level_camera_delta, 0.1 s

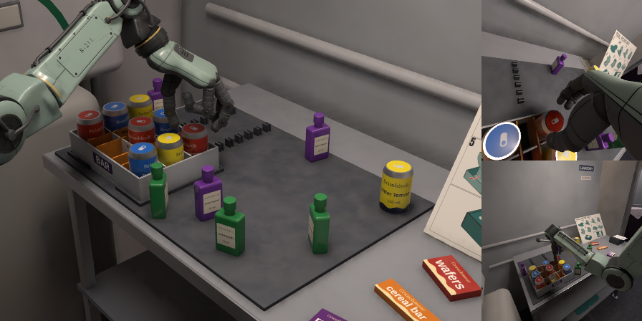R -90 575 1192, -1 100 1, 100 1 -7, 61, tips 19 16 149, 31 96 150, 8 96 150, -13 49 79. Camera 1556, 0 49 87, 100 1 0

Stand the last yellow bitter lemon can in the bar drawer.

R521471493500498500501t500500500i500500500m500500500r500500500
